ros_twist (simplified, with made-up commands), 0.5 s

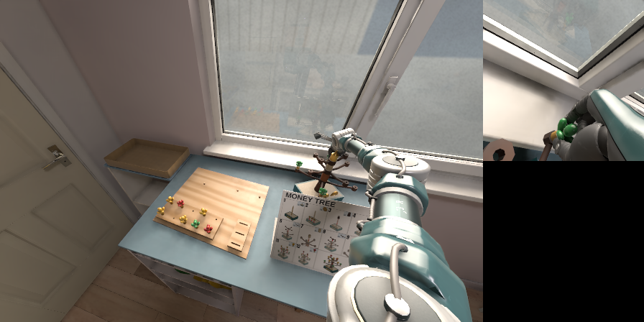R 463 -783 1067, -1 -3 -100, 45 -89 2, 0, tips 16 39 122, 16 61 123, 7 46 62, -10 43 56, -22 42 51. Base. Head -30 40. Camera 123 -46 1615, 66 -38 -64, -50 -87 0

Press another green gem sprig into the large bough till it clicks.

twist: {linear: {x: -0.002, y: -0.001, z: -0.013}, angular: {x: 0.00, y: 0.00, z: 0.00}}
gripper: {position: 0.000}
thumb: {thumb_x: 0.000, thumb_y: 0.000, thumb_z: 0.000}
index: {index_x: 0.000, index_y: 0.000, index_z: 0.000}
middle: {middle_x: 0.000, middle_y: 0.000, middle_z: 0.000}
ring: {ring_x: 0.000, ring_y: 0.000, ring_z: 0.000}
little: {little_x: 0.000, little_y: 0.000, little_z: 0.000}
cmd_vel: {linear: {x: 0.000, y: 0.000}, angular: {z: 0.000}}
head: {pan: 0.00, tilt: 0.00}
